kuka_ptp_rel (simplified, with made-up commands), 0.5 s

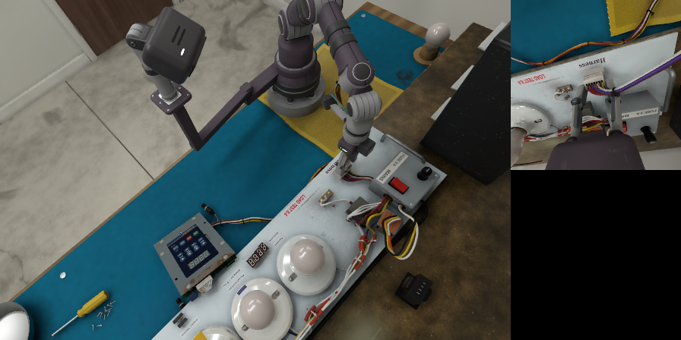R joints 30 39 5 77 6 63 148, 283 -148 993, 1 0 -100, 0 100 0, 31. Camera 410 -449 1575, -40 24 -89, 69 72 -12

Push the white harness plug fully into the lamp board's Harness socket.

PTP_REL {A1 -4.76, A2 7.40, A3 -4.14, A4 -11.44, A5 2.59, A6 9.27, A7 -1.08}
GRIP(19.5)
